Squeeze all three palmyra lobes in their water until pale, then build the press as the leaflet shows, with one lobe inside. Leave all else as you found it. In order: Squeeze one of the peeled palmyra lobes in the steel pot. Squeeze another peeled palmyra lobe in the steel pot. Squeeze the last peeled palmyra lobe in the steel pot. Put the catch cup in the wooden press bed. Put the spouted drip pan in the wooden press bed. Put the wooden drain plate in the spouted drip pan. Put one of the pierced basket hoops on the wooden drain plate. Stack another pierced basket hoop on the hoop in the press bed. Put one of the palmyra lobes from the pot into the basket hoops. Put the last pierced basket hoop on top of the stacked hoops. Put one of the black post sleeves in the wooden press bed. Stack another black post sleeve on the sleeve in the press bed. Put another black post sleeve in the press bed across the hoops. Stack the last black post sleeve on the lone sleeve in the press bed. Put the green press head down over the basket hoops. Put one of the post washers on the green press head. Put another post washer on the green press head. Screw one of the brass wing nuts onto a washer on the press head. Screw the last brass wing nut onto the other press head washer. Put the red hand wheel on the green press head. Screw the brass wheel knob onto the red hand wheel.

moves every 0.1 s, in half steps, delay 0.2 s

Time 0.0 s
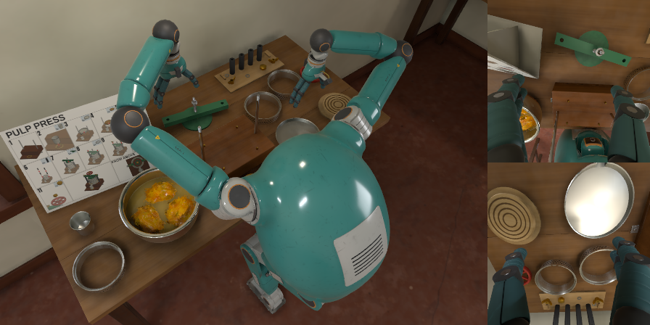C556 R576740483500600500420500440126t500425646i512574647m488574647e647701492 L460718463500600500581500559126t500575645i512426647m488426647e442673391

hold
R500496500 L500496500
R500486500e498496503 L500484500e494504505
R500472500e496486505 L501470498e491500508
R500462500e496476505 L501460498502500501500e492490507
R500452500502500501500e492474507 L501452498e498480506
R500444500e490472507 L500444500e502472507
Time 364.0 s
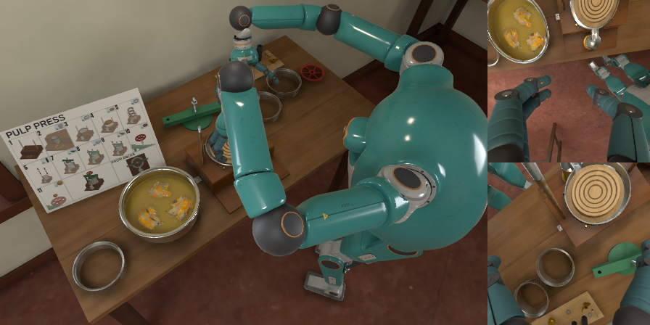C556 R518722471511594466401508491126t500398626i512602629m488602629e585677506 L508682379500600501591500541054t500536646i512465647m488465647e527647310

R543550556527536499500t500509506i500494505m500494505
R552560569534544499500t500505504i500495502m500495502
R553562571533544502500t500504504i500496502m500495503
R546554562529540502500i500498501m500497501
R536542549523532503500t500501501i500501499
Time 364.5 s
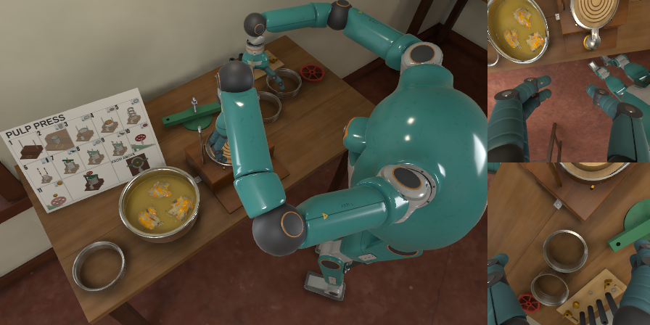C556 R529735486503599488403506524126t500406632i512593634m488593634e599679517 L508682379500600501591500541054t500536646i512465647m488465647e527647310

R523528533515522503500t500509505i500492504m500493504
R512516518507510501500t500503502i500498501m500497502
Rt500503502m500498501
Rt500510506i500494504m500493504
Rt500500501i500497502m500498501
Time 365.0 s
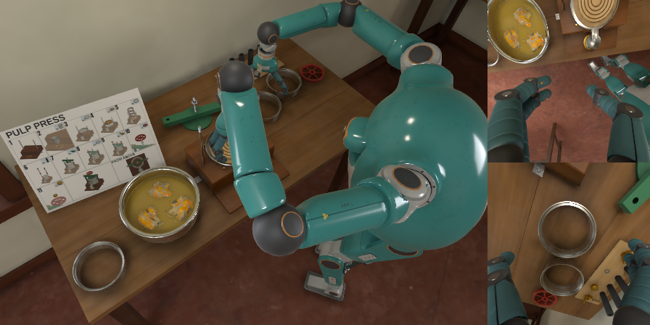C556 R535742495500600500409500541126t500410636i512591635m488590637e605680521 L508682379500600501591500541054t500536646i512465647m488465647e527647310

R499504498t500499500i500497502m500499501
R501524497e499504498
R503552498502500499500
R503574498
R505588497
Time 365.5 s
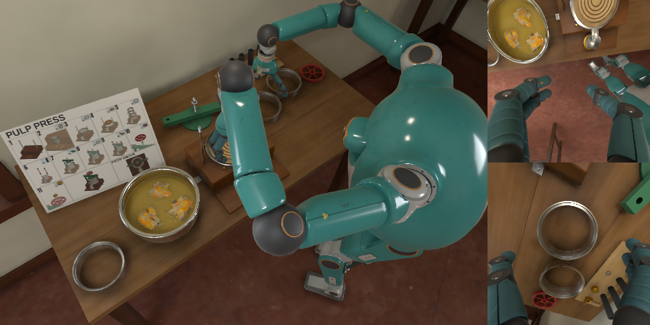C556 R535747494500600500409500541126t500411637i512588638m488588638e605682520 L508682379500600501591500541054t500536646i512465647m488465647e527647310

R502576499501498502500
R500558500
R500542500
R500532500
R500518500
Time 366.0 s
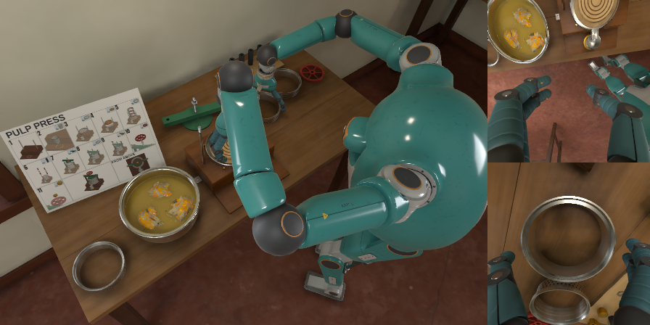C556 R536765494500600500408500540126t500411637i512588638m488588638e604691519 L508682379500600501591500541054t500536646i512465647m488465647e527647310

R500506500
hold
hold
Rt500505503i500495503m500495503
hold
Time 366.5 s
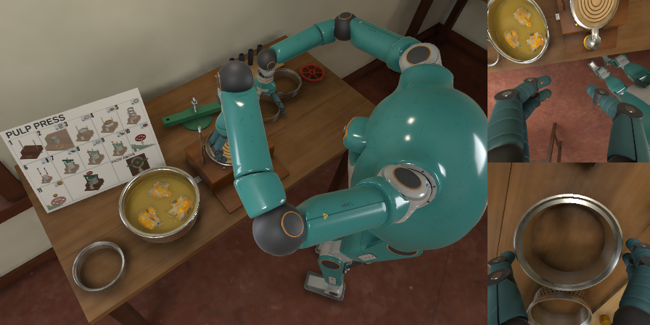C556 R536768494500600501408500540126t500411637i512588638m488588638e604692518 L508682379500600501591500541054t500536646i512465647m488465647e527647310

Ri500496503m500495503
Rt500503503i500497503m500496503
Rt500502502i500497502
Rt500503502i500495503m500497502
Rt500500499i500494504m500496503
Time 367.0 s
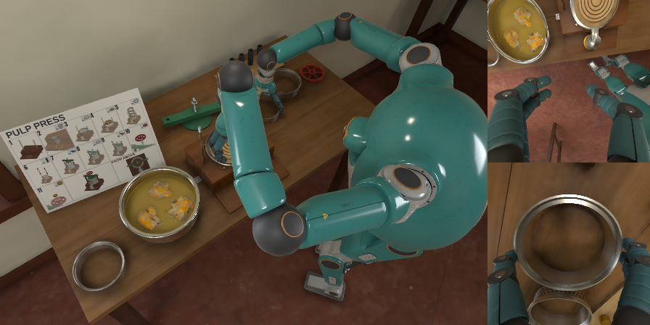C556 R536768494500600500408500540126t500416640i512583642m488582642e604692518 L508682379500600501591500541054t500536646i512465647m488465647e527647310

Rt500504502i500497501m500498501
Rt500513506i500491504m500491504
Rt500522509i500485505m500485505
Rt500525509i500483506m500483506
Ri500482506m500483506
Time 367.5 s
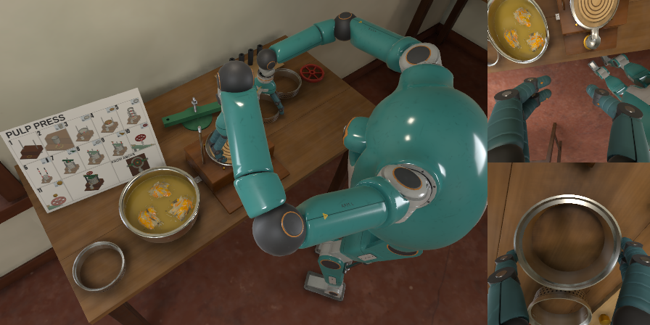C556 R536767494500600500408500540126t500418641i512580643m488580643e604692518 L508682379500600501591500541054t500536646i512465647m488465647e527647310

hold
hold
R500476500
R500448500
R497412499e504450511
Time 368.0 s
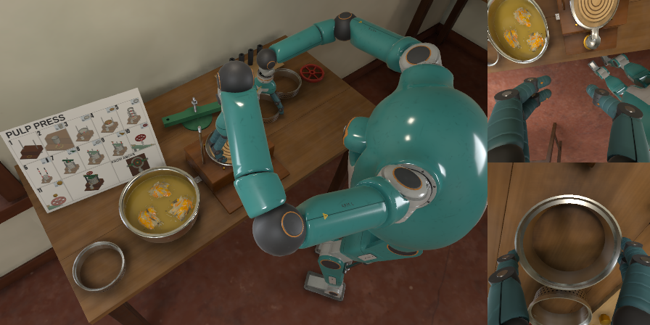C556 R536766494501600500408500540126t500419642i512580643m488580643e604692519 L508682379500600500591500541054t500536646i512465647m488465647e527647310

R501392497500496500500e503440510
R500378500500494500500e503440510
R500378500500494500500e503444505
R502380499499494498500e501446502
R499376498498494501500e498442497
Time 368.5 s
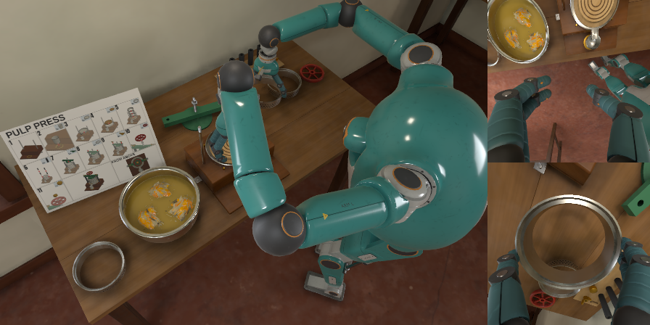C556 R536738494500600501407500537126t500419642i512580643m488580643e605678521 L508682379500600500591500541054t500536646i512465647m488465647e527647310

R501380497499494498500
R500378500500494500500
R500380500500492500500
R500382496499492498500e488434482
R490384478499490498500e483414470
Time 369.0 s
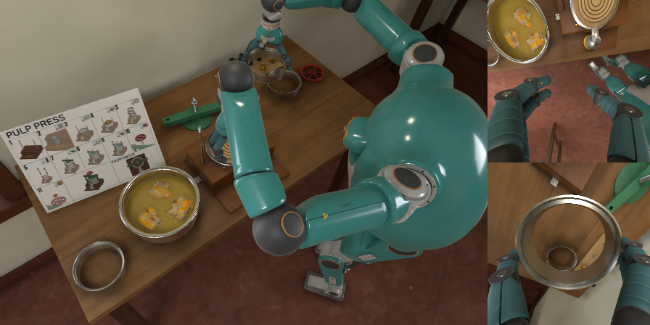C556 R536705494499600500405499531126t500419642i512580643m488580643e604663520 L508682379500600500591500541054t500536646i512465647m488465647e527647310

R478396457500488500500e474410457
R462428427500486500500e456436446
R450460406500486500500e438464438
R444486396500486500500e431486433
R443496394500484500500e431496429
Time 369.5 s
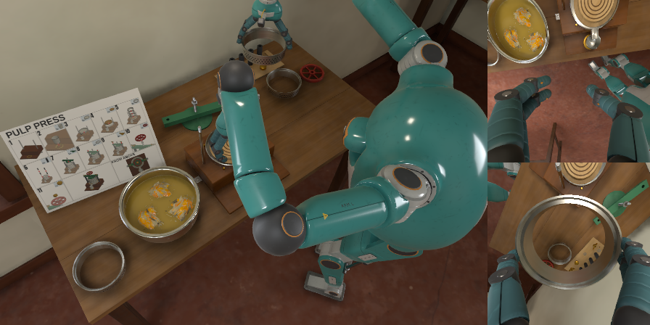C556 R528683480500600500402500521126t500419642i512580643m488580643e594645507 L508682379500600500591500541054t500536646i512465647m488465647e527647310

R445498393501484502500e434496422
R444506391500484500500e439498415
R444504391498486501500
R445518398500486500500
R454548413501486502500
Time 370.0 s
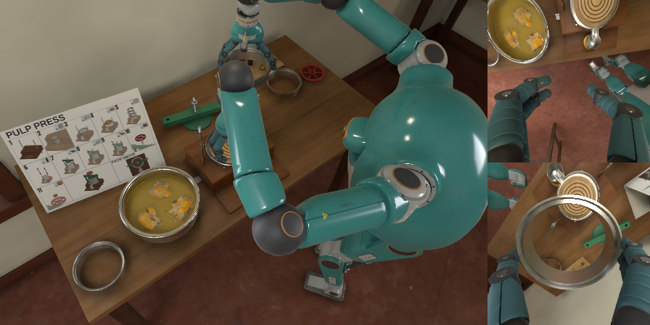C556 R513683451500600500400500507126t500419642i512580643m488580643e577644485 L508682379500600500591500541054t500536646i512465647m488465647e527647310

R467580436501486502500
R482606467498490501500
R491614489498492501500e490554515
R497618499498494501500e496554521
R499616503500494500500e495564519
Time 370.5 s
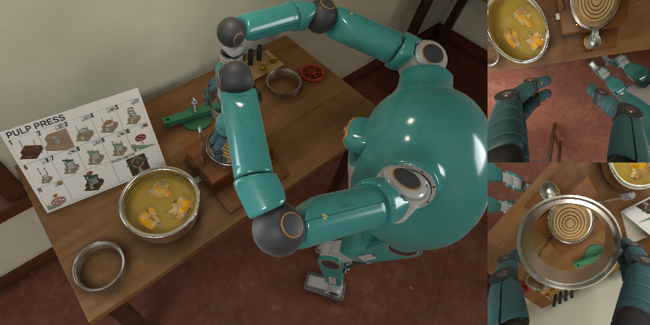C556 R505705436500600500400500495126t500419642i512580643m488580643e569655475 L508682379500600500591500541054t500536646i512465647m488465647e527647310

R500608500500494500500e496566514
R500596500500496500500
R500566500501496502500
R502550499
R500526500
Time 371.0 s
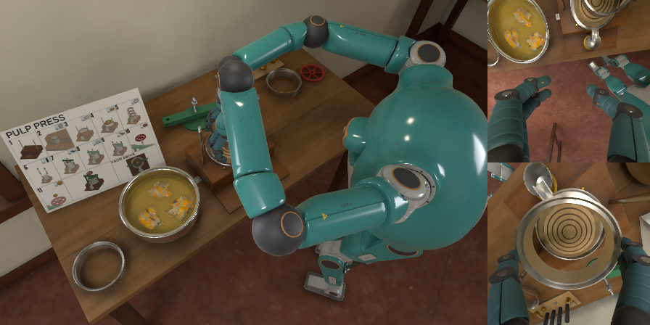C556 R505732436500600501400500490126t500419642i512580643m488580643e567670478 L508682379500600501591500541054t500536646i512465647m488465647e527647310

hold
hold
hold
R498512492
R497528486
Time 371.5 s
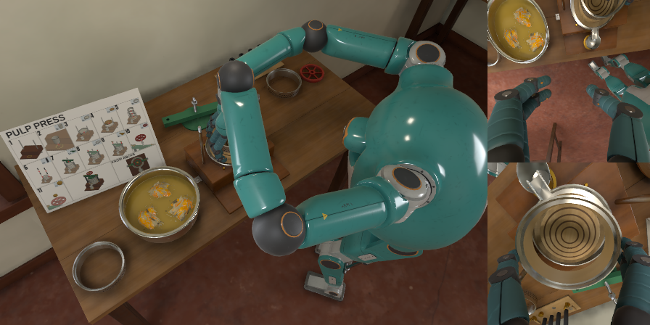C556 R505735436500600501401500490126t500419642i512580643m488580643e567672478 L508682379500600501591500541054t500536646i512465647m488465647e527647310

R499534489
R498528497
R500524500
R500520500
hold
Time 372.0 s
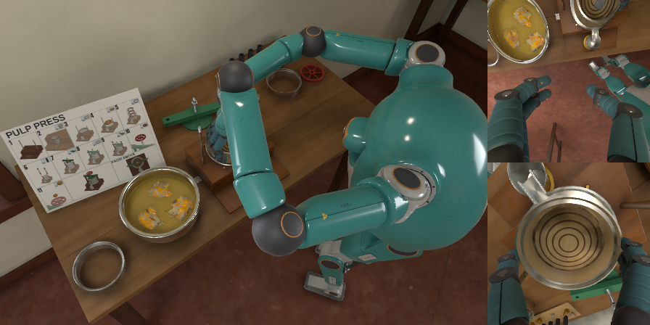C556 R505743434500600501401500490126t500419642i512580643m488580643e567677476 L508682379500600500591500541054t500536646i512465647m488465647e527647310

R500502500
hold
hold
R495500496502500499500
R492500493
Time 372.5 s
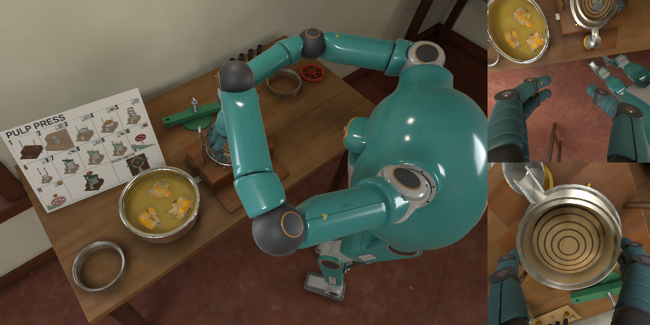C556 R505744434500600501401500490126t500419642i512580643m488580643e567678476 L508682379500600501591500541054t500536646i512465647m488465647e527647310

R493498492502500499500
hold
hold
hold
R500500500t500511505i500491504m500491504
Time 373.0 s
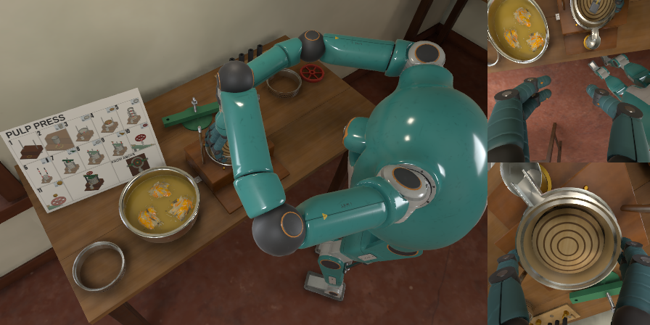C556 R504744433501600502401501490126t500419642i512580643m488580643e566678473 L508682379500600501591500541054t500536646i512465647m488465647e527647310

Rt500499500i500500501m500500501
Rt500499499i500502499m500502499
Rt500498498i500502498m500502498
Rt500497498i500503497m500503497
Rt500495496i500505496m500505496
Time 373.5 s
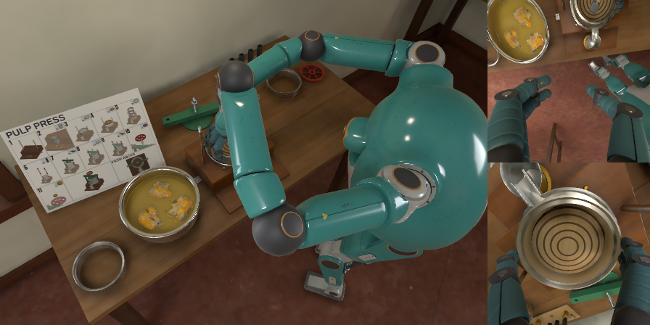C556 R504744433500600502401501490126t500416641i512582642m488582642e566678473 L508682379500600501591500541054t500536646i512465647m488465647e527647310

Rt500496497i500504497m500504497
hold
Rt500499500
R500498500i500501500m500501500
R500488500
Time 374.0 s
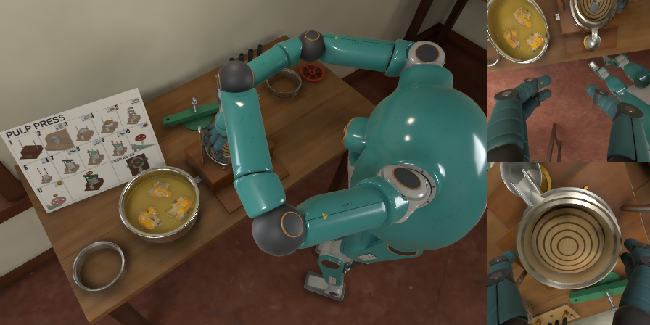C556 R504744433500600502401501490126t500412637i512586639m488586639e566678473 L508682379500600501591500541054t500536646i512465647m488465647e527647310

R500470500
R500448500e501466502
R500428500e501456502
R500420500e502454499
R502428499
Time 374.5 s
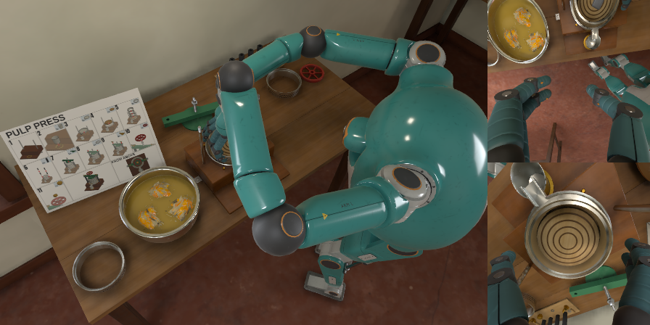C556 R503734434500600502400500490126t500412638i512587639m488587639e566671474 L508682379500600501591500541054t500536646i512465647m488465647e527647310

R500438500
R500456500
R501472502
R500488500
R500498500
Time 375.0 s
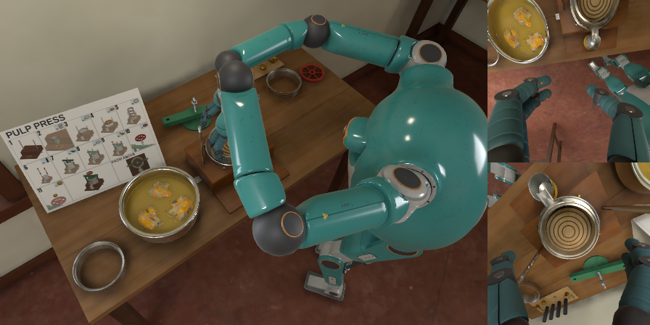C556 R504719433500600502400500490126t500412638i512587639m488587639e566664473 L508682379500600501591500541054t500536646i512465647m488465647e527647310

hold
hold
R500472500t500497498i500503498m500503498
R503442505
R513416523
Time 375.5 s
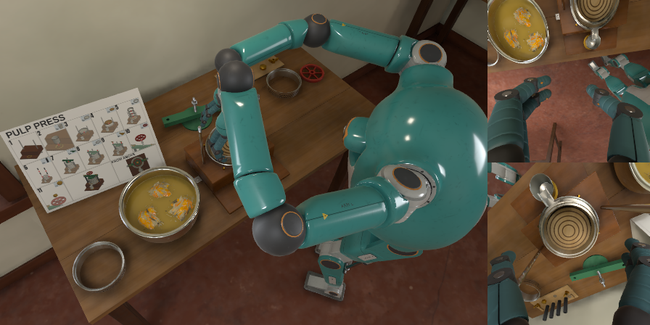C556 R504717434501600502400501490126t500411637i512587638m488587638e566663473 L508682379500600500591500541054t500536646i512465647m488465647e527647310

R527412544t500499499e524450539
R543434572498498501500e538460573
R554466598t500500499e550484598
R561488610e560498604
R562498612e566502598
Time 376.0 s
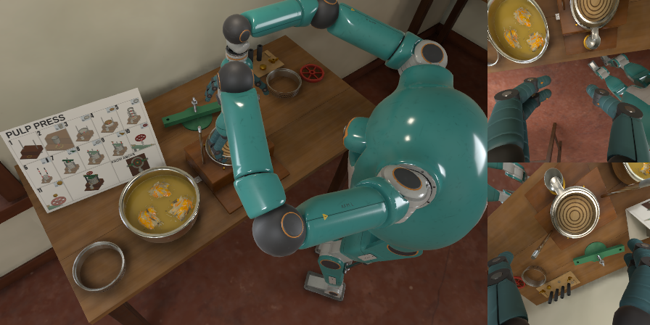C556 R512699448500600501401500489126t500409636i512590637m488590637e575653487 L508682379500600501591500541054t500536646i512465647m488465647e527647310

R563496609e573500590
R563502609e574504580
R563498609e579502573
R562502607e581502563
R562504607
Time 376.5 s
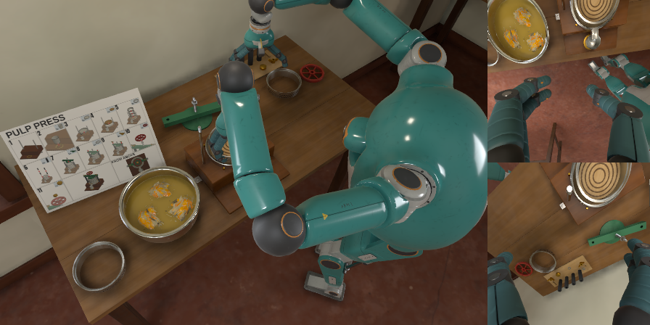C556 R529699478500600501401500489126t500409635i512590637m488590637e595654511 L508682379500600501591500541054t500536646i512465647m488465647e527647310

R562506607500500500500
R560530604
R554552596
R545576580
R538592568e556526522
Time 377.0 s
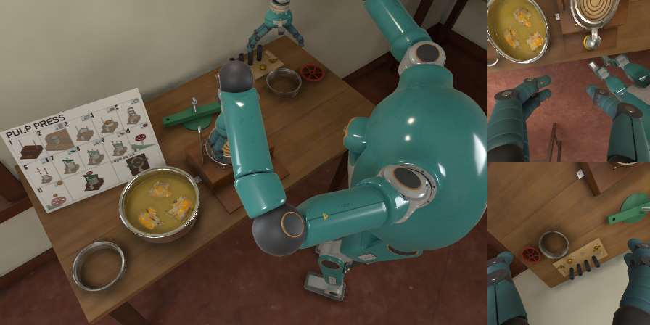C556 R545705506500600500401500489126t500409635i512590637m488590637e617658524 L508682379500600501591500541054t500536646i512465647m488465647e527647310

R534604561e548524517
R533604559
R530596554
R526584547
R520566537
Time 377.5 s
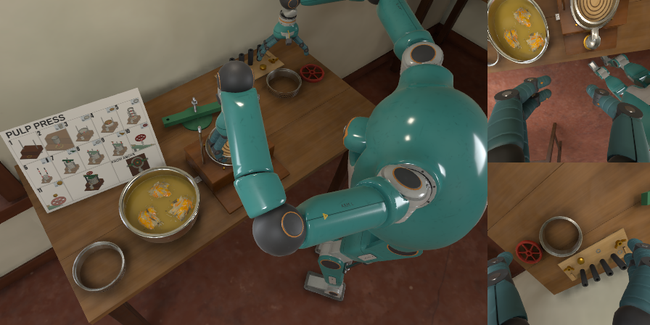C556 R555731522501600500401501489126t500409635i512590637m488590637e629665529 L508682379500600501591500541054t500536646i512465647m488465647e527647310

R515546526
R508524514
hold
hold
hold
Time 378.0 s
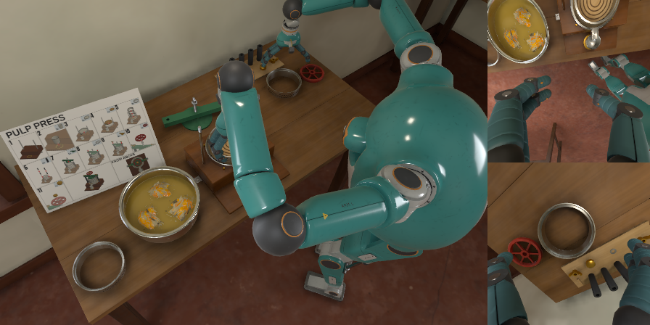C556 R558742528500600500401500489126t500409635i512590637m488590637e631669529 L508682379500600501591500541054t500536646i512465647m488465647e527647310

hold
R503524501t500502502i500498501m500498501
R506554503t500502501i500496502m500496502
R507580505500502500500t500502502i500498501m500498501
R506588506t500502501i500497502m500497502
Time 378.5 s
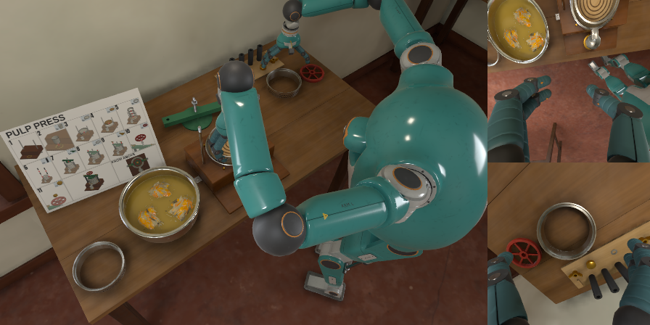C556 R559747528500600500401500489126t500410636i512588637m488588637e631671530 L508682379500600501591500541054t500536646i512465647m488465647e527647310

R504576503t500500501i500501500m500501500
R500558500e490520499
R500544500
R500534500
R500516500
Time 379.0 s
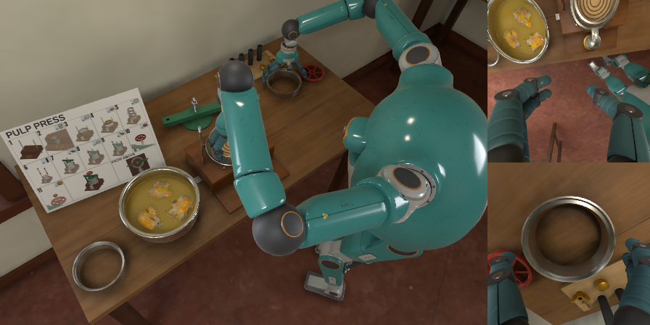C556 R560766529500600500401500490126t500411637i512588638m488588638e629678529 L508682379500600500591500541054t500536646i512465647m488465647e527647310

R500506500
hold
R500500500
Rt500508505i500494504m500494504
hold
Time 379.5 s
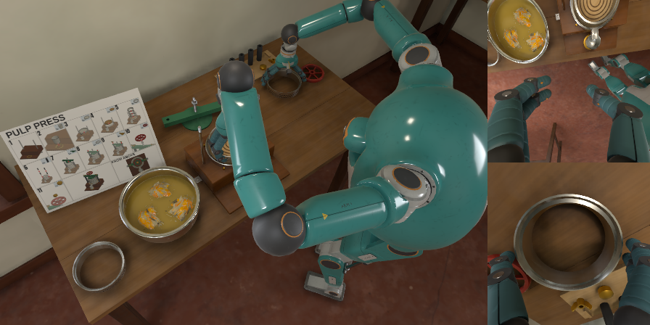C556 R560768529500600500401500490126t500411637i512588638m488588638e628680529 L508682379500600501591500541054t500536646i512465647m488465647e527647310

Rt500508505i500494504m500494504
Rt500501501i500494504m500494504
Ri500499501m500499501
Rt500508504i500493503m500493503
Rt500518507i500488505m500488505
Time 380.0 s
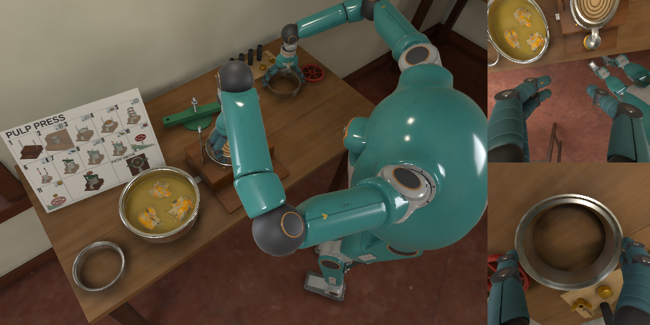C556 R559768529500600500400500490126t500416641i512582642m488583642e628679529 L508682379500600501591500541054t500536646i512465647m488465647e527647310

Rt500526508i500483506m500482506
Rt500524508
Rt500524508i500481507m500481507
hold
hold
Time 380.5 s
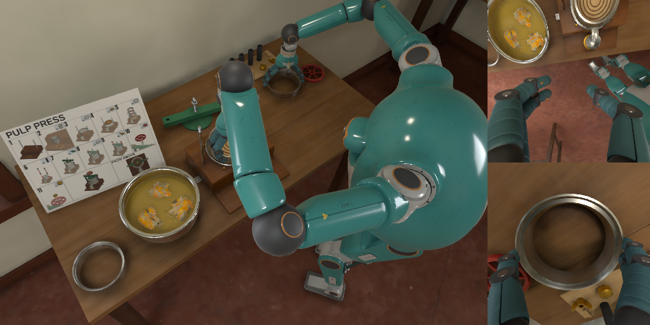C556 R560768529500600500400500490126t500420642i512581642m488581642e628679529 L508682379500600501591500541054t500536646i512465647m488465647e527647310

R500476500
R495450498500498500500
R476430495501488502500
R458424487498478501500
R436420480498468501500
